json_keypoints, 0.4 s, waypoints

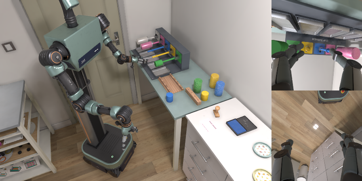R 508 -246 931, 0 0 -100, 0 100 0, 126, tips 0 -75 146, 12 74 147, -12 74 147. L 207 556 951, 48 79 -38, -87 50 -5, 70, tips 0 44 145, 12 -43 146, -12 -43 147. Base. Camera 981 -817 1976, -41 62 -66, 88 47 -10
{"right": {"points": [507.9, -245.8, 1051.0, 507.6, -319.0, 931.1, 507.6, -172.9, 930.9], "thumb": [0.0, -74.9, 145.6], "index": [11.5, 73.7, 146.7], "middle": [-11.5, 73.7, 146.7]}, "left": {"points": [149.7, 461.4, 997.3, 168.1, 578.6, 949.1, 245.6, 533.9, 953.3], "thumb": [0.0, 44.0, 145.1], "index": [11.5, -42.8, 146.3], "middle": [-11.5, -42.7, 146.8]}, "base": [0.0, 0.0, 0.000]}

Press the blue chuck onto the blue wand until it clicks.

{"right": {"points": [508.2, -246.0, 1050.7, 508.0, -319.2, 930.8, 508.0, -173.1, 930.6], "index": [11.5, 73.6, 146.8], "middle": [-11.5, 73.6, 146.8]}, "left": {"points": [283.8, 376.7, 1040.7, 282.0, 472.1, 955.0, 364.6, 435.9, 960.7], "thumb": [0.0, 44.8, 145.1], "index": [11.5, -43.1, 146.3], "middle": [-11.5, -43.6, 146.8]}, "base": [-0.1, -0.1, 0.000]}
